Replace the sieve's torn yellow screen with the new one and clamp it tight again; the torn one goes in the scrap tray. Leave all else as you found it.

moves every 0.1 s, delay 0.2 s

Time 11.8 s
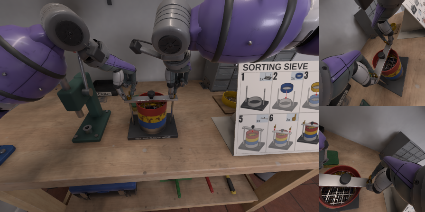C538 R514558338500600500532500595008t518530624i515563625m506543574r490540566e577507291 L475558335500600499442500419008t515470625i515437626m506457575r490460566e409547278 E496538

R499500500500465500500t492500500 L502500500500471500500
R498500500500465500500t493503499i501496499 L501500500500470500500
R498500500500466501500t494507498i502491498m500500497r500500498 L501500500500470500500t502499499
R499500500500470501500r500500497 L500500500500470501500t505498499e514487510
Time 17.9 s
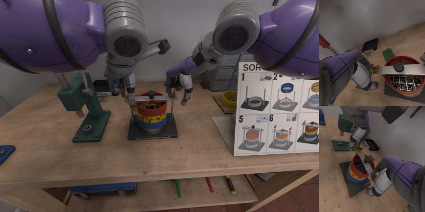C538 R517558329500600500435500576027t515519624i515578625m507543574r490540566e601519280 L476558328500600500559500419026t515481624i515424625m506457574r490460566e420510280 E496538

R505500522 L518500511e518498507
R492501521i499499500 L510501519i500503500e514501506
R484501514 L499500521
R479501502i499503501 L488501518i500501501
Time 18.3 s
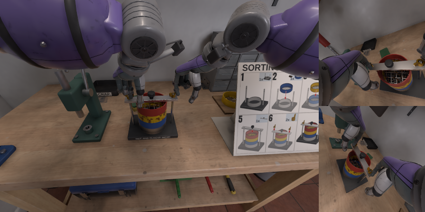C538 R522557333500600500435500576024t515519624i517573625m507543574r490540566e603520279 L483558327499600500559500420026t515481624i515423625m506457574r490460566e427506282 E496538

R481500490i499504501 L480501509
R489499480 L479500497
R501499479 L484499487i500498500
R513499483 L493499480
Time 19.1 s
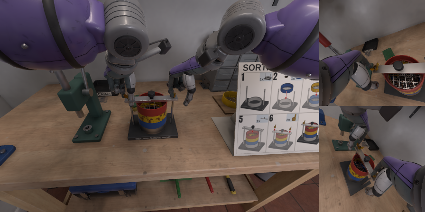C538 R517557328500600500435500576027t515519624i514579626m507543574r490540566e602519279 L476557328500600500559500419026t515481624i515424626m506457574r490460566e421507280 E496538

R494500521 L514500515i501503499
R484501514i499502500 L505500521
R480501504i499503500 L494501520
R482501496e490493506 L483501513
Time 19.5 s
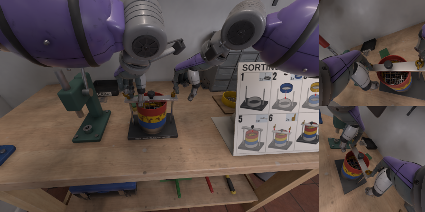C538 R522557334500600500435500576024t515519624i516572625m507543574r490540566e601520280 L483557327500600500559500420026t515481624i514424625m506457574r490460566e427506282 E496538

R488500490 L480500504
R493499489 L483500495i500499500
R498499491 L488500491i500499500
R501500494 L493499490
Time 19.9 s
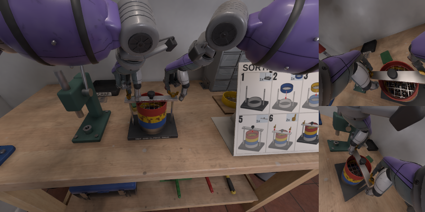C538 R514557335500600500435500576026t515519624i515575625m507543574r490540566e597518283 L479557333500600500559500419025t515481624i515426625m506457574r490460566e425508282 E496538

R502501503 L498499492
R501503517 L500500494
R499504520 L501502503
R499503512 L501504517
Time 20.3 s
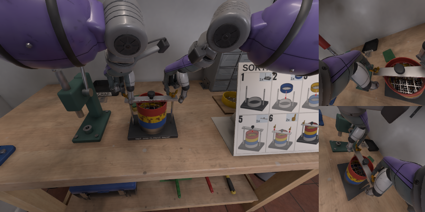C538 R514557333500600500435500576026t515519624i515575625m507543574r490540566e598518283 L475557330500600500559500419025t515481624i515425625m506457574r490460566e420508280 E496538

L501504520e508500504
L500502511e505499502
hold
hold
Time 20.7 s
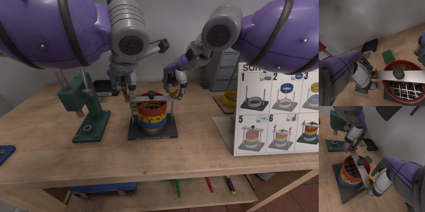C538 R514558338500600499435500576026t515519624i515575625m507543574r490540566e595519285 L476558333500600500559500419025t515481624i515425625m506457574r490460566e422508281 E496538

hold
Rt500505500i500496500 L500499500t500495500i500504500
R501499501
Ri500496500 L500499500
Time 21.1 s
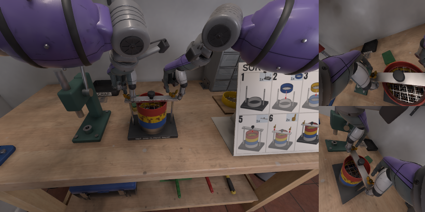C538 R514558338500600500435500576026t515519624i515575625m507543574r490540566e595519285 L476559335500600500559500419025t515481624i515425625m506457574r490460566e423508281 E496538

R500499500t500503500i500496500 Lt499496500i499503500
Rt500503500i500496500 Li499503500
Rt500503500i500496500 Lt500497500i500503500
Rt500503500i500496500 Lt500496500i500504500
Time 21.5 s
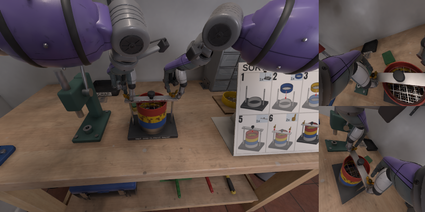C538 R514558338500600500435500576018t515524624i515570625m507543574r490540566e595519285 L475558335500600500559500419017t515476624i515430625m506457574r490460566e422508281 E496538

Rt500503500i500496500 Lt500496500i500504500
Rt500503500i500496500 Lt500496500i500504500
Rt499504500i500496500 Lt500496500i500504500
Ri500496500 Lt500496500i500504500
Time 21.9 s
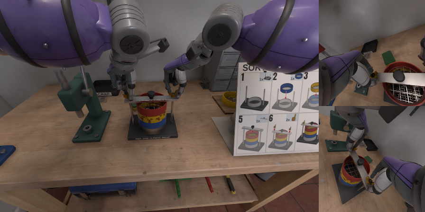C538 R514558338500600500435500576012t515528624i515566625m507543574r490540566e595519285 L475558335500600500559500419011t515471624i515434625m506457574r490460566e422508281 E496538

Rt500504500i501496500 Lt500496500i500504500
Rt500504500i500496500 Lt500496500i501504500
Rt500504500i500496500 Lt500501500i501505500
Rt500501500i500499500 Lt500498499i500502499
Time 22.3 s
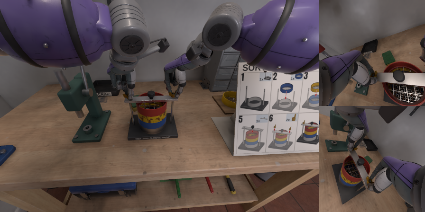C538 R514558338500600500435500576005t515532624i516561625m507543574r490540566e595519285 L476558335500600500559500419005t515468624i515438625m506457574r490460566e422508281 E496538

Rt501505498i501495498m500500499r500500499 Lt501493498i501506498m500500499r500500499
R500499500t501509497i501491497m500500497r500500497 L500499500t501487497i501509497m500500497r500500497
R500497500t501511496i502490496 L500497500t501488497
R500495500t501510497i502489497m500500497r500500497 L500495500i501510497m500500497r500500497
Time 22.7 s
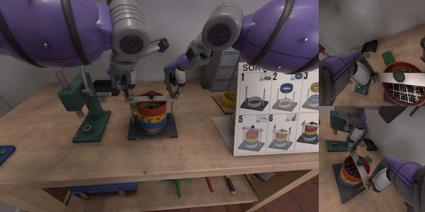C538 R514558338500600500435500576004t515533624i516560625m507543574r490540566e595519285 L475558335500600500559500419004t515467624i516440625m506457573r490460565e422508281 E496538

R500495500m500500497r500500497 L500494500t502489497m500500497r500500497
R500494500t500506499i501493498m500500497 L500494500m500500497
R500494500t500503500i500496499m500500497r500500497 L500494500m500500497r500500497
R500495500t500504499m500500497r500501498 L500495500
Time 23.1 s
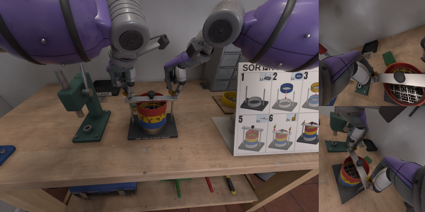C538 R514556338500600500435500576003t515534624i516559625m507543570r490540562e595518284 L475556335500600500559500419002t515466624i516440625m507456569r490460561e423507281 E496538

Lm500500497r500499497
Rr500501499
Lm500500497r500499498
hold
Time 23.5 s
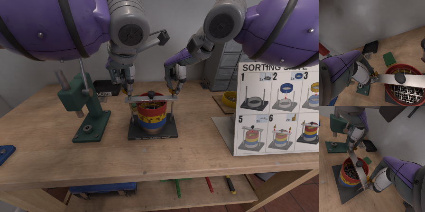C538 R514555338500600500435500576004t515533624i516560626m507544567r490541559e595518284 L475554335500600500559500419002t515466624i516440625m507456567r490459558e423507280 E496538

R501498500 L500499499
R503496499500501500500 L498496497m500499498r500498499
R509497498500504500500 L494496492
R516501495500507500500 L488500485500499500500
R521510493500510500500 L484509479
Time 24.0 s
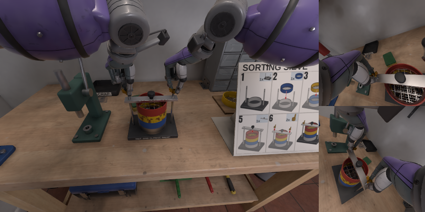C538 R514554338500600500436500577004t515533624i516560626m507544567r490541559e595517284 L475554335500600500559500419003t515466624i516440625m507456564r490458556e422506280 E496538

R525521492500514500500 L481519474500499500500
R525533493500517500500 L480531474499498500500e476512490
R523542494500518500500 L481541476499498500500e479516492
R520547494500518500500e511514493 L484547479e483521495
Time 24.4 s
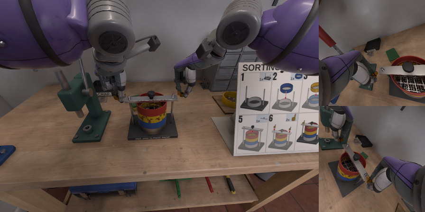C538 R522558336500600500447500585004t515533624i516560626m507544567r490541559e602519280 L469557327500600501560500420003t515466624i516440625m507455562r490457556e415508276 E496538

R518549494499517499500 L486549481500498500500e485523497
R514546495500515499500 L488547483e490523499
R511543497500512500500 L490543486499499500500e493522500
R508537498500508500500 L493538490499499500500e495518501
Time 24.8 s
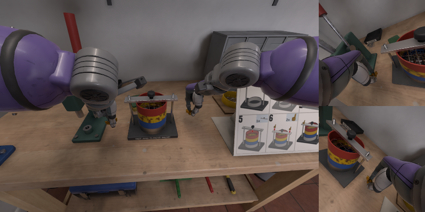C538 R531577333500600500471500596004t515533624i516560626m507544567r490541559e607525276 L462576317500600500562500422003t515466624i516440625m507455562r490457556e407516274 E496538

R505528499500505500500 L496530495
R502520499 L498522498
R500513499 L499515499
R500507500 L500507500
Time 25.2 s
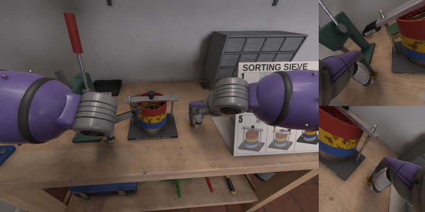C538 R535591332500600500483500599003t515533624i516560626m507544567r490541559e608532276 L459591313500600499563500422003t515466624i516440625m507455562r490457556e405524274 E496538

hold
hold
R500500500t500503499i501497499r500500501 Lt502492498i501508498
Rt500501500i500499500r500500501 L500500500t501497499i501503499
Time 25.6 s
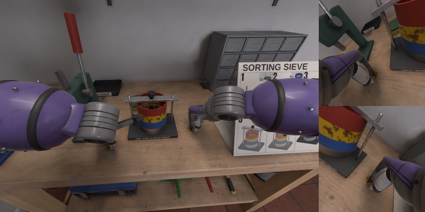C538 R535596332500600500484500599004t515533624i516560626m507544567r490541559e607534277 L459596313500600500563500423003t515466624i516440625m507455562r490457556e405527275 E496538

R500499500t500499500i500501500r500500499 L500499500t500501500i500499500
R500498500t500499500r500500499 Lt500501500i500499500
R500496501t500498500i500502500 L500497500t500502500i500498500
R500493500t500498500i499503500 L500493500t500502500i500498500
